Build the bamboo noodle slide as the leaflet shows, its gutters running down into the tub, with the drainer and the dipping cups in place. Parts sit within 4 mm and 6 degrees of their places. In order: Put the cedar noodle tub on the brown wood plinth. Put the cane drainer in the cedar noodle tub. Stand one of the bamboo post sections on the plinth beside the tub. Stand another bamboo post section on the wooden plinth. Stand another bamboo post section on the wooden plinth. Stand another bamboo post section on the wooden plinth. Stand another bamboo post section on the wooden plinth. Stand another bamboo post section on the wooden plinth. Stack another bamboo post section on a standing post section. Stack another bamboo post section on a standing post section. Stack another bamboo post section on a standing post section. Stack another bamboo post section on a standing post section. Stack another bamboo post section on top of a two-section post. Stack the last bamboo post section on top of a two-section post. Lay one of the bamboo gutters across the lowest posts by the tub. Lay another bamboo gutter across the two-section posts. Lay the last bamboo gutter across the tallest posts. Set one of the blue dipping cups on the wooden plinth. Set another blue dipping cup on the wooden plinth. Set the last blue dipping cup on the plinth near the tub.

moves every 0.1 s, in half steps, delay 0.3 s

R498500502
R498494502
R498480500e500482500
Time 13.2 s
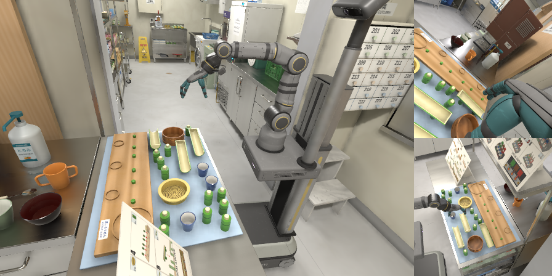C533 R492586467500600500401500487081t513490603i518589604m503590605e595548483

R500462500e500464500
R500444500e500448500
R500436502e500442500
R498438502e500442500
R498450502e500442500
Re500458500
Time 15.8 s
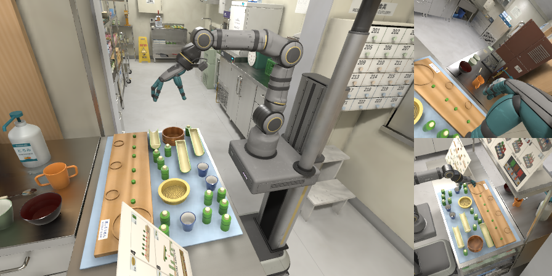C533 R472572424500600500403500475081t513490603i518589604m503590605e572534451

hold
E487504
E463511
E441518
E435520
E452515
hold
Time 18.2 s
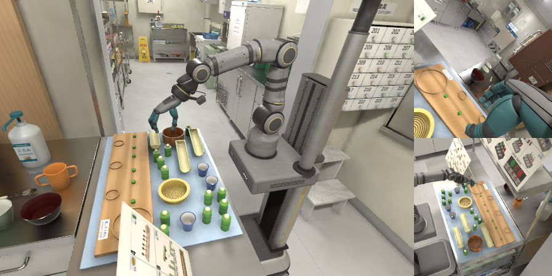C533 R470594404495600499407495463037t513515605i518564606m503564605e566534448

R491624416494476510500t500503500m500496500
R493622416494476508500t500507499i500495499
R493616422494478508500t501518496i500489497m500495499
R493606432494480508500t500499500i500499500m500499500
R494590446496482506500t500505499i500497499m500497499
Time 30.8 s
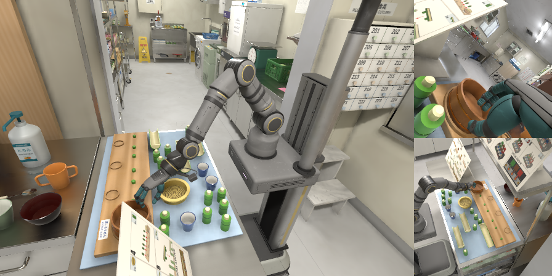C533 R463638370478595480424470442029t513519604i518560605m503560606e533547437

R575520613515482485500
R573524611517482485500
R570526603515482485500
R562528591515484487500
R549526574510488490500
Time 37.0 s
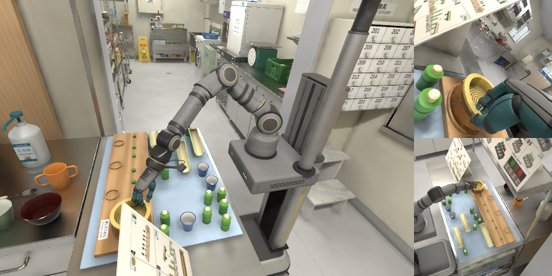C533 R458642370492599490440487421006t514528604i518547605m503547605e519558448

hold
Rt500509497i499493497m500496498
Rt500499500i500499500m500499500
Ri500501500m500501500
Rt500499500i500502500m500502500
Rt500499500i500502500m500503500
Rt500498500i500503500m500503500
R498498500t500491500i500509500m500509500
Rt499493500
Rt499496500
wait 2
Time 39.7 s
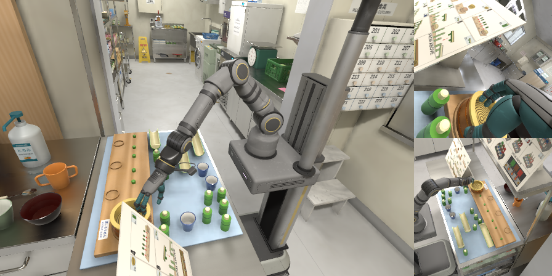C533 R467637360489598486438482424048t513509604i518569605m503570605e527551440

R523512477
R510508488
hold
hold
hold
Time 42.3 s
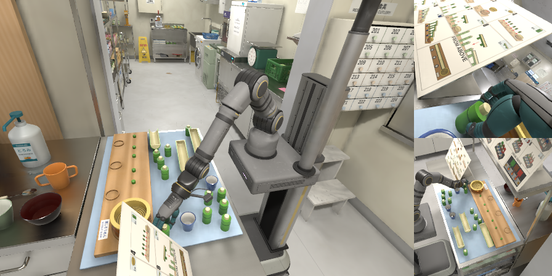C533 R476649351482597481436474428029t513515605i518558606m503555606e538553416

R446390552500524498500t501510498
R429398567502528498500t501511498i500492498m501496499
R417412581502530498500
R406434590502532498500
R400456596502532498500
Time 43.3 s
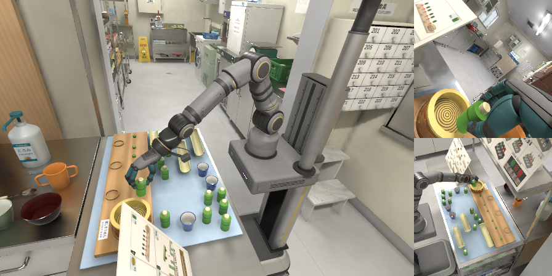C533 R454621372480597487418476448026t512517604i518557605m504555605e541544432

R485576513502518500500t502515497i499490498m500496499
R494550508t502513498i500491498
Rt501510498i500493498m500497499
hold
Rt501511498
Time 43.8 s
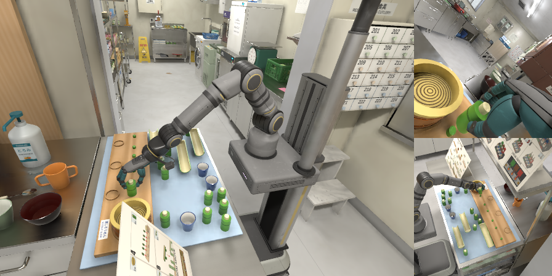C533 R444635381480598491410478463026t513517604i518557605m504555605e535551424

hold
hold
R498512500496500494500
R496520500492498490500
R494524500490498490500
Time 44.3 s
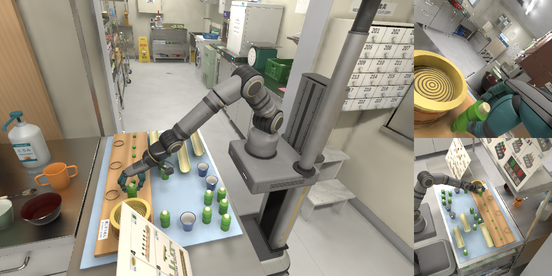C533 R444639381479597492409478466026t513517605i518557605m504555605e535553420

R494522502
R498520502
R500522500
R500520500
R500516500
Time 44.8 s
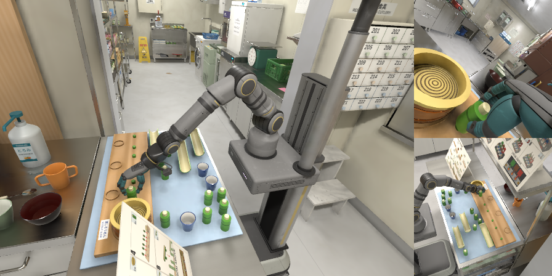C533 R443642381484598488408481466026t513517605i518557605m504555605e531554424

hold
R500504502
hold
hold
Rt500506499i500496499m500499500
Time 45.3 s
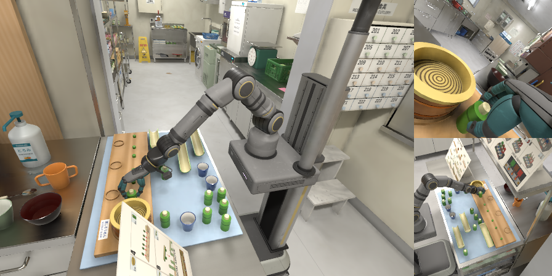C533 R443646381484598488408481466026t513517605i518557605m504555605e529556423

Rt500499500i500499500m500499500
Ri500501500m500501500
Rt500498500i500502500m500502500
Rt500498500i500502500m500503500
Rt500497500i500503500m500503500
Rt500493500i500509500m500511500
Rt500495500
Rt500497500m500508500
hold
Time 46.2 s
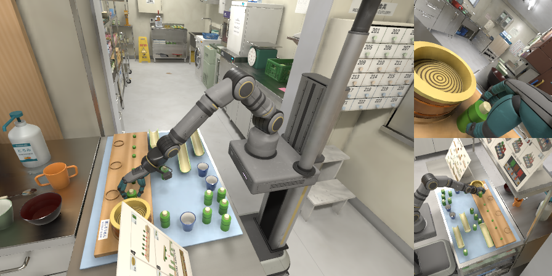C533 R443646381484598488408481466032t513514605i518560606m504558605e529556423

hold
hold
Ri499501500
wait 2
R500476502i500501500m500501500
R502454502
R520434499500498500500m500501500
R544428494500494500500
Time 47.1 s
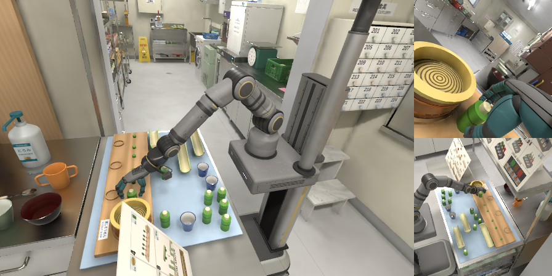C533 R443646381484598488408481466047t513509605i517569605m504568605e529556423

R583444485500482502500
R615464479500470502500
R637486476502458504500
R647498474502452506500
R651506474500448506500
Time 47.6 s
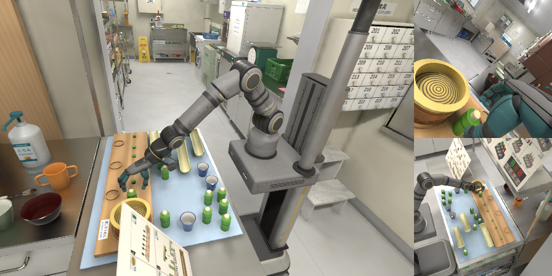C533 R449635380484598488409480463047t513509605i518569605m504569605e536549427

R653510474500446506500
R651514474500446504500
R651518472500446504500
R641520474498450504500
R629520475498452504500
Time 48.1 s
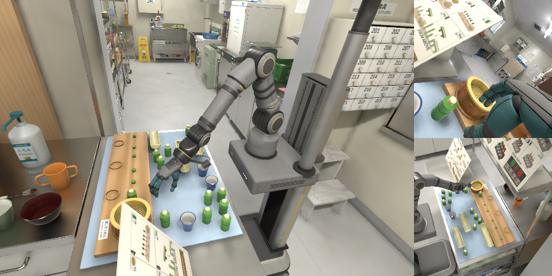C533 R476634375484597483425477438047t513509605i518569605m504569605e546540435

R607522482498460502500
R583520485498468502500
R552516492
hold
hold
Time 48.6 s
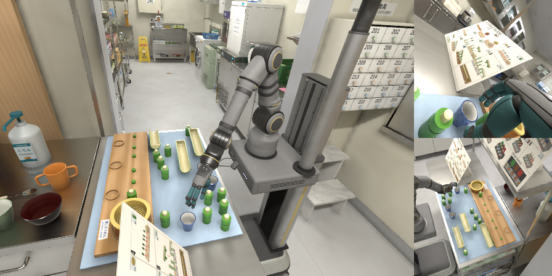C533 R503638370487597478450474417047t513509605i518569605m504569605e552537438

hold
hold
hold
R500512502500498500500
R500524502
R500538502e475514475
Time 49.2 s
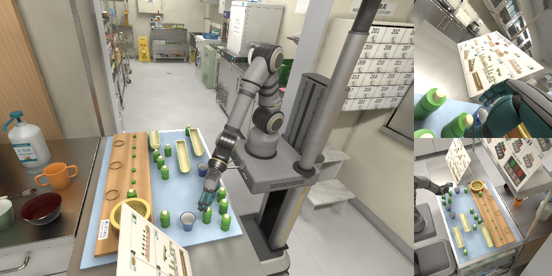C533 R509640369488596476457474413047t513509605i518569605m504569605e553537438

R498544502t500503500i500497500m500497500e471518469
R500544502t500505500i500495500m500495500
R498538502t500505500m500495500
R500528502t500504500i500495500m500495500
R498520502t500504500i500495500m500495500
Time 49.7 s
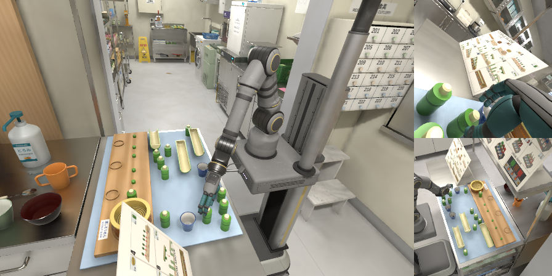C533 R510644369489596476458474413047t513510605i518569605m504569605e549539435

Rt500504500i500495500m500495500
Rt500504500i500494500m500495500
Rt500499500i500494500m500495500
Ri500499500m500495500
R500500502m500495500
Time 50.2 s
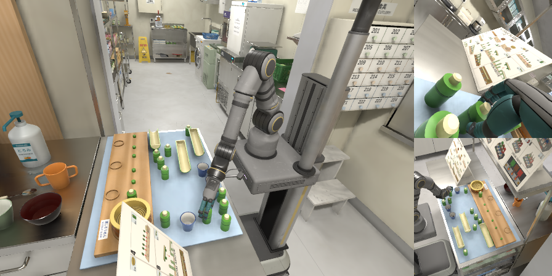C533 R509650369489596476458474413032t513516605i518561606m504561605e545542431

Rt500504499i500496499m500500499
Rt501510498i500493498m500499499
hold
R496490502t501511498i500493498m500498499
R492472504
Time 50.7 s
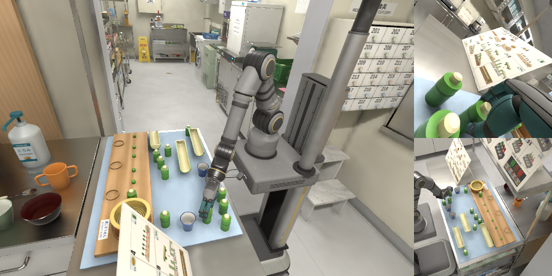C533 R509650369489596476458474413029t513515605i518558606m504556606e545542431

R473458513
R447454528500502498500i499492498
R416460543502504498500t501511498
R392468556502508498500
R377474563502510500500
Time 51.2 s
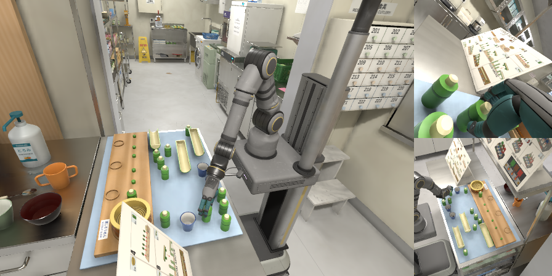C533 R508647369489596476458474413027t513517604i518557605m504556605e547541433

R369480567502514500500t501513497i500491498m500497499
R367482569502514500500t501514497i500490498
R367486569502514500500
R367488569502514498500
R367490569502514498500
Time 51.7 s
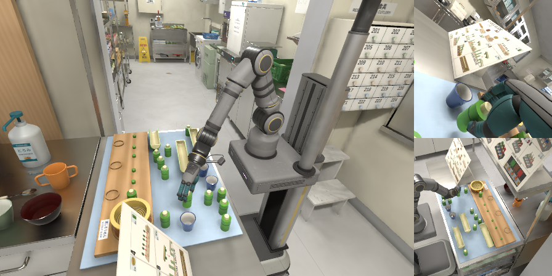C533 R489641379488597478454475415026t513518604i518557605m503556605e544540440

R365490568502514498500
R367492567502514500500
R373494565502514500500
R381496561504514500500
R398500552502512500500
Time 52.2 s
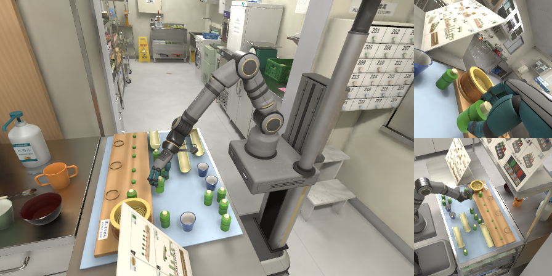C533 R463639392488597480446476419026t513518604i518557606m503556604e534545443

R418504543
R443506530500506500500
R467504519
hold
hold
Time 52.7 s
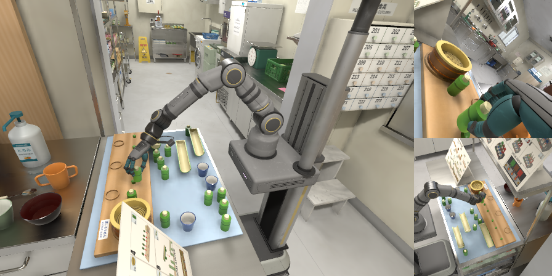C533 R441638403487598482439478423026t512518604i518557606m503556604e524553443

hold
hold
R498510500500500496500
R496520500502500494500
R496526500
R498524502500500496500
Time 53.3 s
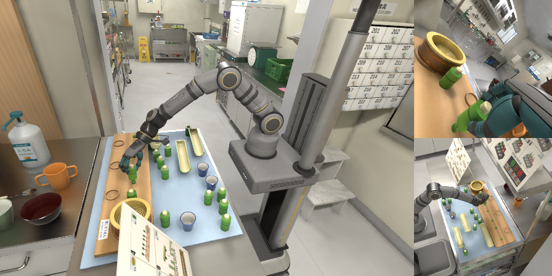C533 R437639405487598483438478424026t512518604i518557606m503556604e522556443

R500522502
R500520502
R500520500
R500516500
R500512500
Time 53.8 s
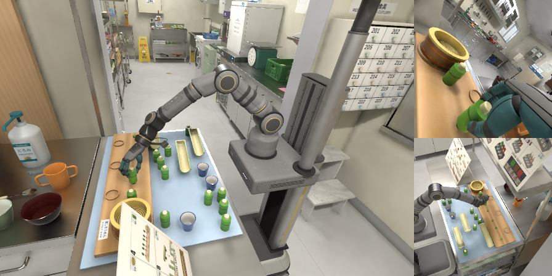C533 R437643405490598483438480424026t512518604i518557606m503556604e520558442

hold
hold
hold
Rt502510498i499492498m500498500
R500500502t501503500i500497500m500499500
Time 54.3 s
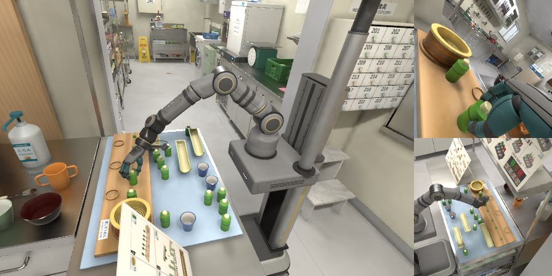C533 R437646405490598483438480424026t512518604i518557606m503556604e518560443

Rt500499500i500501500m500501500
Rt500499500i500501500m500501500
Rt500498500i500502500m500502500
Rt500498500i500502500m500503500
R500498500t500494500i500507500m500507500
Rt500493500i500509499m500510500
Rt500496500
hold
Rm500502500
hold
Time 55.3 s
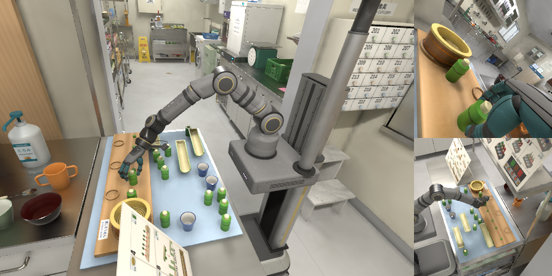C533 R437646405490598483438480424043t512511604i518566605m503565605e518560443

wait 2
R500480502t500499500i500501500m500501500
R500460500
R508438492500498500500
R519430481500496500500
R542442456500486500500
R563462431498474502500
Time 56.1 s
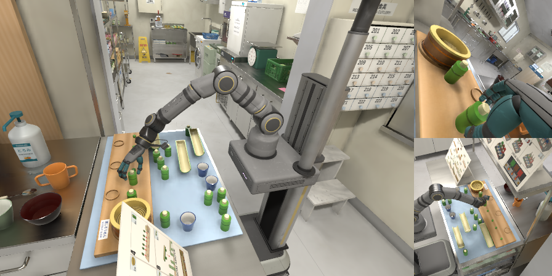C533 R437643405490598483438480424047t512510604i518569605m503569605e520557442

R580482413498464502500
R588496406498456504500
R590504404498454504500
R590508404496452504500
R588512404496452504500
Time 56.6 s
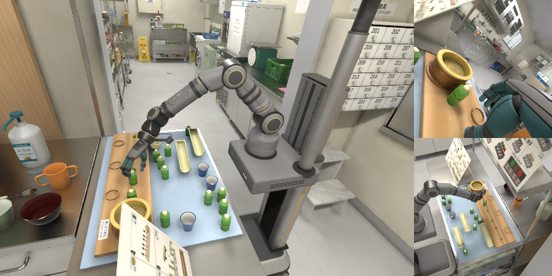C533 R445634396491598481446479418047t512509604i518570605m503569605e526552440

R588516406496454502500
R582518413496456502500
R573518423496462502500
R559518436496468502500
R544518452498474502500
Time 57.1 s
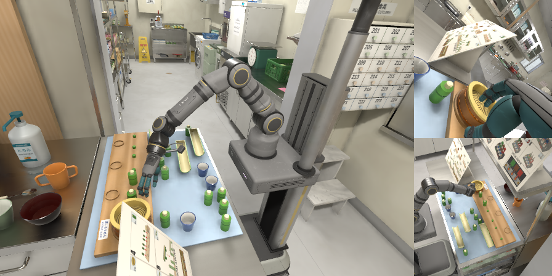C533 R462636377494597477475477406047t512509604i518570605m503569605e528551436

R527514469
hold
hold
R502500500
hold
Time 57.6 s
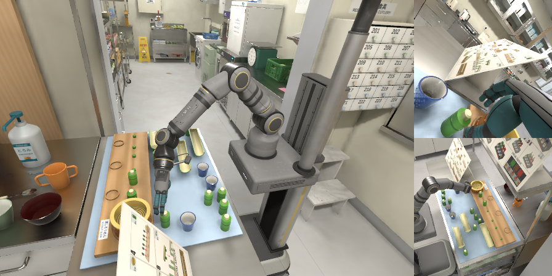C533 R474640364498597475496475403047t512509604i518570605m503569605e527554432

hold
R500508502498498498500
R502520502
R502534502
R502542500t500503500i500497500m500498500
R500542500t500506500i500495500m500495500
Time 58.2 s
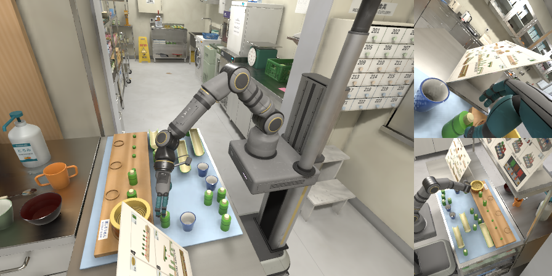C533 R475640364499597475497475403047t512509604i518570605m503569605e527554432

R500538502i500495500e480520503
R498528502t500505500i500495500m500495500
R498518502t500504500i500495500m500495500
R500510502t500504500m500495500
Ri500496500m500496500
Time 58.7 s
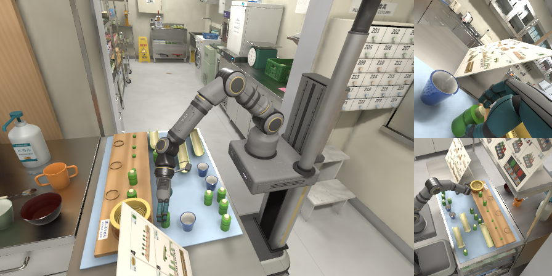C533 R475648363500597474498474403039t512514604i518566605m503565605e523558432

Rt500504500i500496500m500496500
R500500500t500499500i500501500m500496500
Rt501500500i499500500m501500500
Rt501505499i499497499m500499499
Rt501511498i500493499m500498499
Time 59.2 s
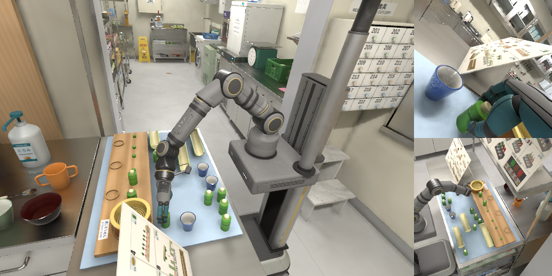C533 R475650364499597474498474403029t512518604i518560605m503559605e522559432

Ri500494499
R498488504
R496468508i500494499m500497499
R483448523500504500500t501510498
R468434547500508500500i500493499
R449428572500514500500
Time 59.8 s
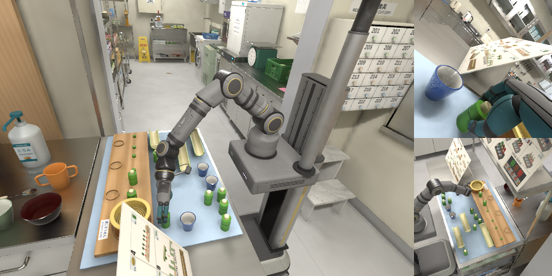C533 R475650364500597474498474403027t512519604i518560605m503558605e522558432

R434426593500522498500t501511498m500496500
R424430607502528498500
R419434613502534498500i499492498
R417438617502534500500
R415444619502536500500t501512497m501496498
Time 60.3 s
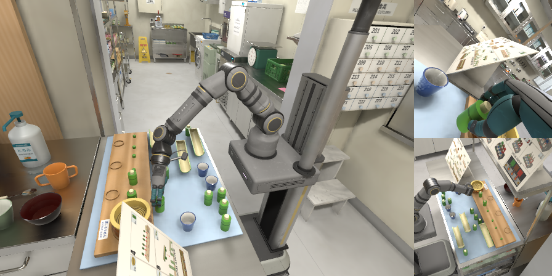C533 R467637375498597474490474404027t512519604i518559605m503558605e526552437

R415452621502536500500
R413462622502536498500
R413478624502536498500t501513497
R411498624502536498500i500492498
R419526613502536500500
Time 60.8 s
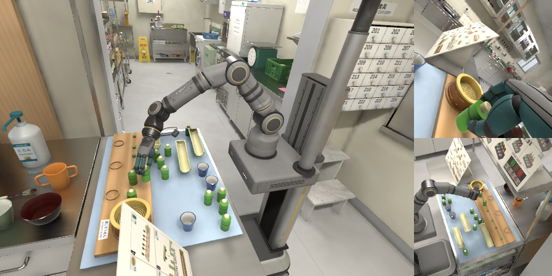C533 R450626397492597477467475409026t512519604i518559605m504557605e528550443

R434558591502534500500
R455576564502528500500e467534521
R474580539502524500500e473530517
R489564520502518500500
R496540508
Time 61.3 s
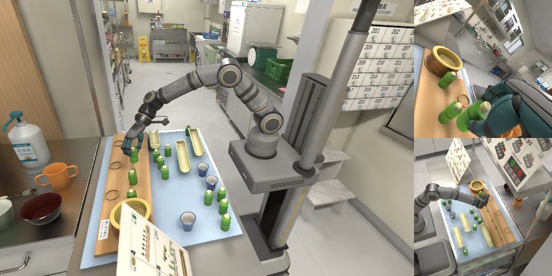C533 R436627418489597480448477417026t512519604i518559605m504557605e523554447

hold
hold
hold
hold
hold
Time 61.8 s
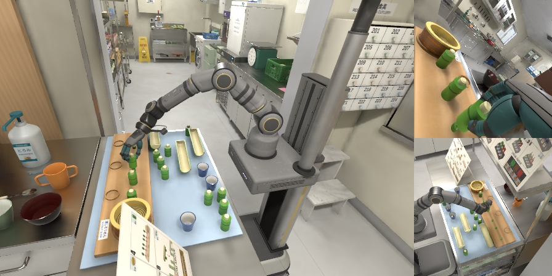C533 R433639423487597482439478424026t512519604i518559605m504557605e519558449

hold
hold
R500498498
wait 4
R502508502
R502518502498500500500
